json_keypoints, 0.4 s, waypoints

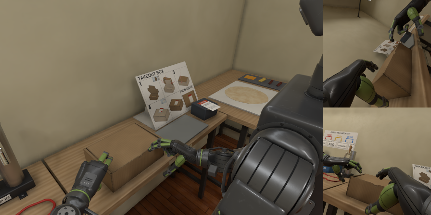R 374 127 904, 58 57 -58, 71 0 70, 88, tips 15 -4 125, 24 98 125, 6 98 125, -10 40 66, -22 39 59. L 480 293 894, 58 -46 -68, -23 70 -67, 88, tips 15 5 124, 24 -98 125, 6 -98 125, -10 -40 66, -21 -39 60. Base. Camera 23 506 1412, 59 -65 -49, -73 -68 2
{"right": {"points": [304.6, 57.9, 973.6, 335.8, 126.7, 866.0, 412.2, 126.4, 941.8], "thumb": [15.2, -4.5, 124.6], "index": [23.6, 97.8, 125.3], "middle": [6.3, 98.5, 125.3], "ring": [-9.8, 40.0, 65.8], "little": [-21.5, 38.8, 59.4]}, "left": {"points": [411.3, 348.2, 975.1, 468.0, 331.4, 857.6, 493.0, 255.4, 929.9], "thumb": [14.9, 4.6, 124.4], "index": [23.8, -98.2, 125.4], "middle": [6.1, -98.3, 125.1], "ring": [-10.3, -40.1, 65.7], "little": [-21.4, -39.2, 59.7]}, "base": [0.0, 0.0, 0.000]}

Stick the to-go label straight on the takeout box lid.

{"right": {"points": [300.4, 33.2, 972.2, 345.9, 97.9, 872.6, 403.8, 96.4, 933.7], "thumb": [15.2, 6.6, 124.6], "index": [23.6, 84.8, 125.3], "middle": [6.3, 85.4, 125.4], "ring": [-9.9, 40.1, 65.8], "little": [-21.5, 38.6, 59.5]}, "left": {"points": [411.3, 351.7, 987.9, 470.9, 326.4, 878.6, 490.2, 267.5, 934.7], "thumb": [14.9, -7.4, 124.4], "index": [23.7, -85.0, 125.4], "middle": [6.1, -85.3, 125.1], "ring": [-10.4, -40.1, 65.7], "little": [-20.9, -39.2, 59.2]}}
